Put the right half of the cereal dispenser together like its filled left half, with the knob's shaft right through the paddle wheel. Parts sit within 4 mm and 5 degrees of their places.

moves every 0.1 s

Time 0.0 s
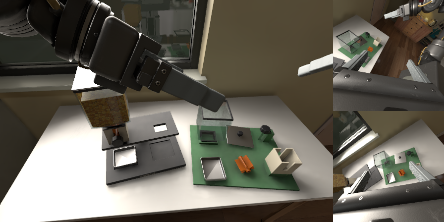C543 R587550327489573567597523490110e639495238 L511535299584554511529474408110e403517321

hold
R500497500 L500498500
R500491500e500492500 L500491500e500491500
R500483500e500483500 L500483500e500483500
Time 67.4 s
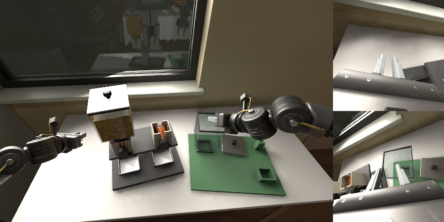C543 R552625369472568568596524515040e631575297 L403650368507561579600500491020e360607260

R532512517493512484500
R529512516494512485500
R527512514495511486500
R520510511497508489500
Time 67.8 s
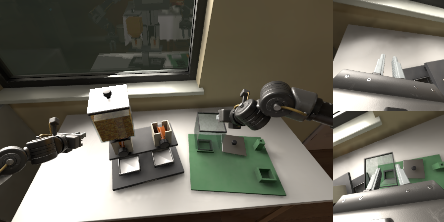C543 R563630375497576565600506498040e623569304 L403650368507562579600500491020e360607260

R514507507498506492500
R507504503
R503500501
hold
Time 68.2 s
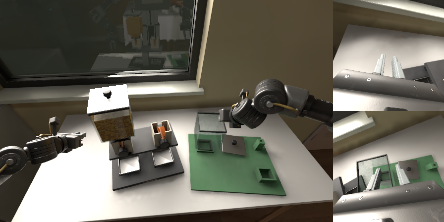C543 R566631377503576565600500495040e620569307 L403650368507561579600500491020e360607260

hold
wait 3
R499501500
hold
hold
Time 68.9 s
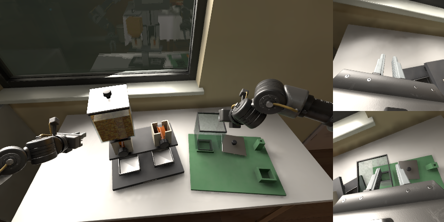C543 R566631377503576565600501495040e620569307 L403650368507561579600500491020e360607260

hold
R500509502
R500519505500500499480
R501529507e495513500
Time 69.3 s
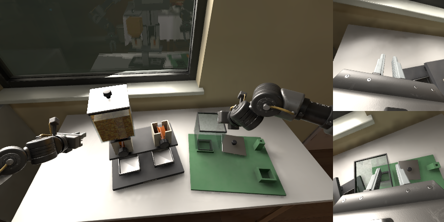C543 R566636378504576565600500495040e620571307 L403650368507561579600500491020e360607260

R501531508
R501529507
R500523505
R500513503
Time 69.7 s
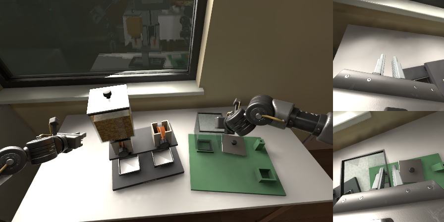C543 R566647381504576564600500495020e618577307 L403650368507562579600500491020e360608260

hold
R500500500
R500499500500500500480
R500500500
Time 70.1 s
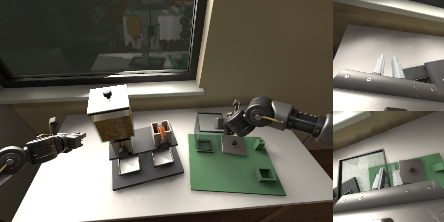C543 R566647381504576565600500495017e618577306 L403650368507561579600500491020e360608260

hold
hold
hold
hold
R500491500
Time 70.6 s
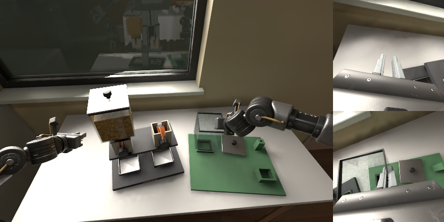C543 R566647381504576565600500495003e618577306 L403650368507561579600500491020e360608260

R500480500
R496463500499499500500
R492453499500499501500
R484443497501498501500
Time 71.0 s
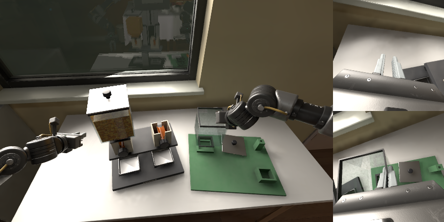C543 R565636381504577564600499496003e617571308 L403650368507562578600500491020e360608260

R479442496501497501500e490464511
R475441496501496501500e487450512
R474442496500496501500e484437510
R474442495500497501500e480430507
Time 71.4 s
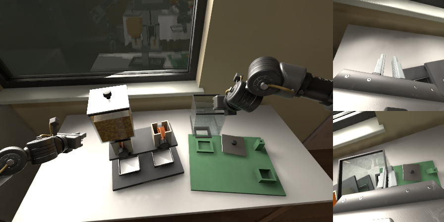C543 R556615379500577564600499501003e612553313 L403650368507562578600500491020e360608260

R474441495500497501500e479428501
R474441495501497501500e479432496
R473442495501496501500e479444494
R469446494501495501500e478450492
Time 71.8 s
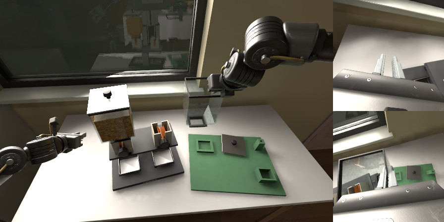C543 R546592377497577564600499506003e604527312 L403650368507561579600500491020e360608260

R464452493500494501500e474457493
R455462492501493501500e469467497
R447474490500492501500e466480502
R441490489500492501500e463491507
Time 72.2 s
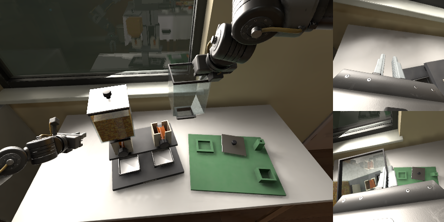C543 R529577374491577564599499515003e591513311 L403650368507561579600500491020e360608260

R442502489500492501500e463499509
R451514490501493501500e469508510
R464521492500494501500e478513510
R481523495e488515509
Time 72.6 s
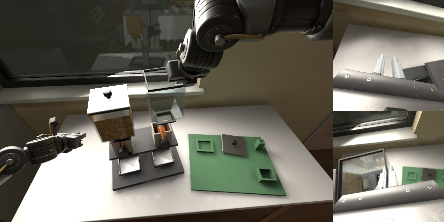C543 R510581371485576563597499524003e578515315 L403650368507562578600500491020e360608260

R492521498500498501500e496513507
R499513499e501508503
hold
hold
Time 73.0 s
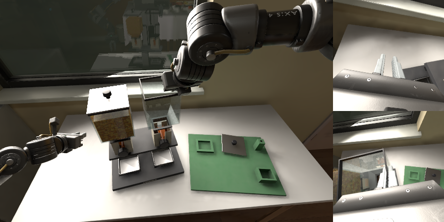C543 R507587370484576563597499526003e576518316 L403650368507562578600500491020e360608260

hold
R500498499500500502500
hold
hold
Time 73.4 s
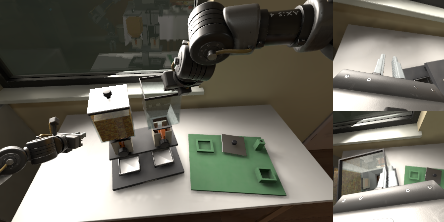C543 R507587370483576563597500526003e577518317 L403650368507562579600500491020e360607260

R501502498499500501500
R501504497499500502500
R501507498
R501507499
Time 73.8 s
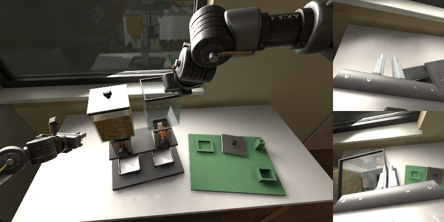C543 R508589370482576562597501526003e578520317 L403650368507562579600500491020e360607260

R501509499
R500508499
R500506499
hold
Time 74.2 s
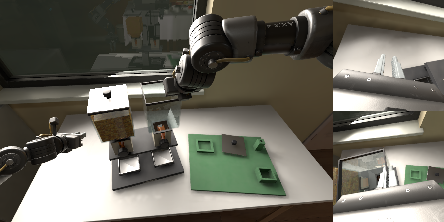C543 R508592370482576562597501526003e578522318 L403650368507562579600500491020e360607260

hold
R500501499500500500525
hold
hold
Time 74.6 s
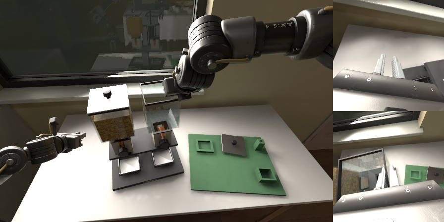C543 R508592370483576562597501526015e577522318 L403650368507561579600500491020e360608260

hold
hold
hold
hold
hold
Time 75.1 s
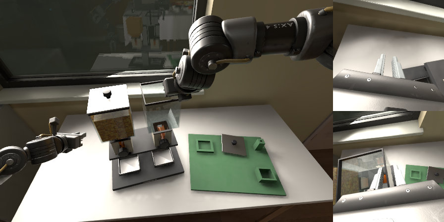C543 R508593370482576562597501526028e578522318 L403650368507561579600500491020e360608260

R501491498
R502481495
R503469492
R506462491499499501526
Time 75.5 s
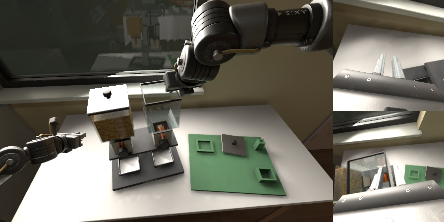C543 R509584368482576562596501526028e579518316 L403650368507562579600500491020e360608260

R512456493498497503500
R519454496497496506500
R528454498497494507500e546485479
R535456500497493508500e551490477
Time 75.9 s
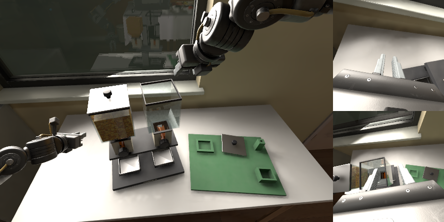C543 R517566366473577558594509532054e591510310 L403650368507561579600500491020e360607260

R541460501498494508500e554497476
R546466502499495508500e554504476
R551474503501497507500e553508474
R555480505503498506500
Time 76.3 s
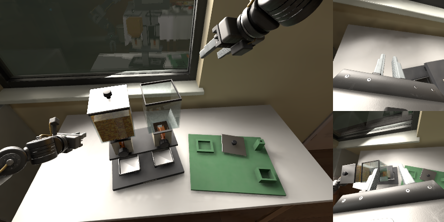C543 R536554367461574556591519538054e613511300 L403650368507561579600500491020e360608260

R557489505505499505500
R558495504505501504500
R558504504506502503500
R556511504506502503500
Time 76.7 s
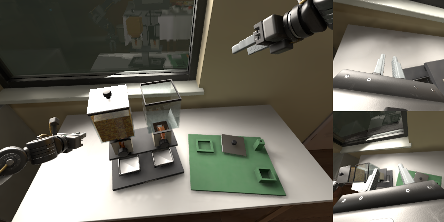C543 R558553369458567561590521539054e631519289 L403650368507561579600500491020e360608260

R553523505506502502500
R547532504505502500500e530529475
R538543503504502499500
R528550502503502498500
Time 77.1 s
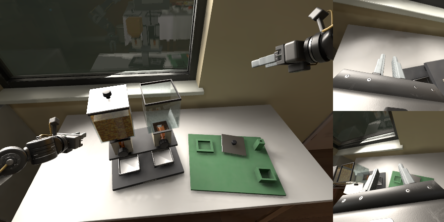C543 R576566371459563567591519538054e643531280 L403650368507561579600500491020e360608260

R518556501502501498500
R512558501501501497500
R510560501501501497500
R510559501501502497500e505527498
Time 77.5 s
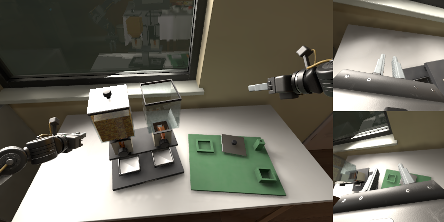C543 R581589371463563568592515537054e648544277 L403650368507562579600500491020e360608260

R510559500501502497500e504526498
R509559500501501497500e502525500
R509559500501501497500
R510559501501501497500
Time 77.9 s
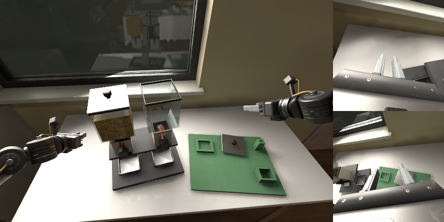C543 R585613371467564570593511535054e649554277 L403650368507562579600500491020e360608260

R509558500501501497500
R509558500501501497500
R509559500502502497500
R509559500502502496500e493528505
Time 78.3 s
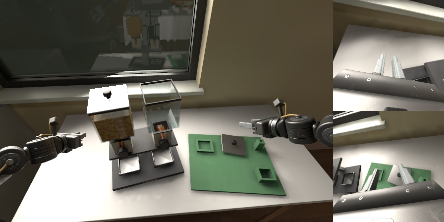C543 R588636372471564571594506533054e648566278 L403650368507561579600500491020e360607260

R510559500
R509557501501501497500
R509557500501501497500
R508552500501501497500
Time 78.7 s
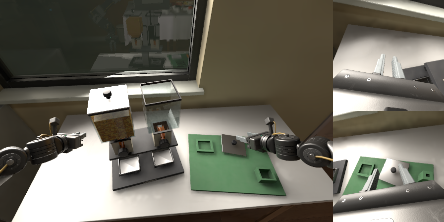C543 R592659372474564572595502532054e644578280 L403650368507562579600500491020e360608260

R507541500501501498500
R504528500501501498500
R502514500
R501505500
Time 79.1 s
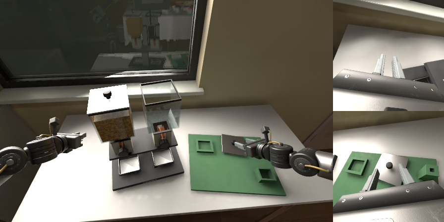C543 R593669372476564573595499531054e640586281 L403650368507562579600500491020e360608260

hold
hold
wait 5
R499504503
R498510508
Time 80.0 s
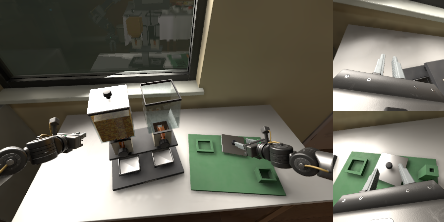C543 R594670372476564573595499531054e640586281 L403650368507561579600500491020e360608260

R495518513
R494523516500500500487
R494523516
R495520515501500500500
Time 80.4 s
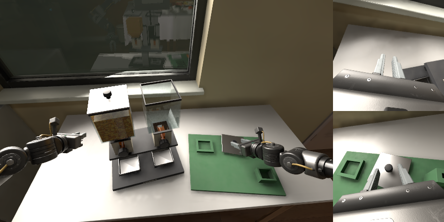C543 R592678378476564573595499532043e634592286 L403650368507562578600500491020e360608260

R496516512
R497512509
R498507506
hold
